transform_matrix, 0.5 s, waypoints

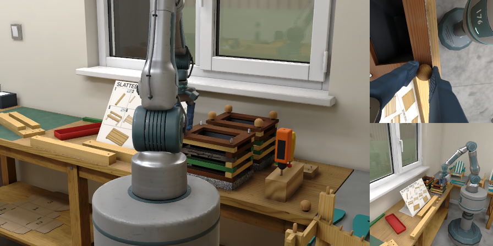R 426 40 185, 0 0 -100, -73 69 1, 29. Base. Camera -1130 -325 647, 94 21 -27, 22 -98 0
matrix: -0.688 -0.726 -0.003 0.426 -0.726 0.688 0.004 0.040 -0.001 0.005 -1.000 0.185; gripper: 0.029
base: 0.000 0.000 0.000

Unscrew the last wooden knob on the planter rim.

matrix: 0.397 -0.918 -0.008 0.425 -0.918 -0.397 0.002 0.024 -0.005 0.007 -1.000 0.188; gripper: 0.019
